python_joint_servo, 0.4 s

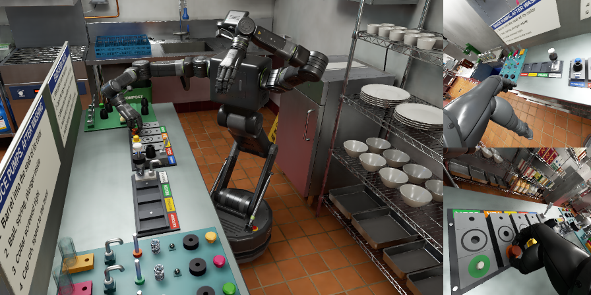R joints 82 63 -81 81 122 -79 -76, 463 -329 959, -1 0 -100, 0 100 0, 23, tips 14 29 124, 24 67 125, 5 66 125, -10 43 56, -22 42 51. L joints 129 43 -83 102 92 -97 60, 438 165 1274, 0 0 -100, -100 0 0, 96, tips 15 12 123, 21 -106 124, 4 -106 125, -13 -107 122, -28 -104 102. Torso joints 304. Base. Camera 1510 761 1705, -75 -43 -50, -50 86 2
right.servo_j([1.437, 1.098, -1.418, 1.412, 2.122, -1.387, -1.324])
right.gripper.move(0.023)
right.move_thumb(0.014, 0.029, 0.124)
right.move_index(0.024, 0.067, 0.125)
right.move_middle(0.005, 0.066, 0.125)
right.move_ring(-0.010, 0.043, 0.056)
right.move_little(-0.022, 0.042, 0.051)
left.servo_j([2.253, 0.745, -1.450, 1.786, 1.601, -1.690, 1.044])
left.gripper.move(0.096)
left.move_thumb(0.015, 0.012, 0.123)
left.move_index(0.021, -0.106, 0.124)
left.move_middle(0.004, -0.106, 0.125)
left.move_ring(-0.013, -0.107, 0.122)
left.move_little(-0.028, -0.104, 0.102)
torso.move(0.304)
base.move(0.000, 0.000, 0.000)

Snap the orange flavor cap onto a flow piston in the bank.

right.servo_j([1.452, 1.101, -1.410, 1.419, 2.123, -1.402, -1.309])
right.gripper.move(0.027)
right.move_thumb(0.015, 0.025, 0.124)
right.move_middle(0.007, 0.068, 0.125)
right.move_ring(-0.010, 0.041, 0.064)
right.move_little(-0.021, 0.039, 0.057)
